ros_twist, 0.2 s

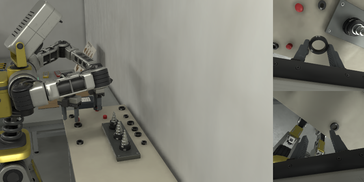R 253 55 115, 0 0 -100, 76 -66 0, 57. L 415 164 117, 0 0 -100, 10 -99 0, 47. Base. Camera 51 -1527 813, 31 89 -33, 94 -33 0

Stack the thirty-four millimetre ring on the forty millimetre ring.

right_twist: {linear: {x: -0.114, y: 0.052, z: -0.007}, angular: {x: -0.02, y: -0.03, z: 0.19}}
right_gripper: {position: 0.057}
left_twist: {linear: {x: 0.062, y: -0.226, z: 0.059}, angular: {x: 0.04, y: 0.01, z: -0.15}}
left_gripper: {position: 0.037}
cmd_vel: {linear: {x: 0.000, y: 0.000}, angular: {z: 0.00}}
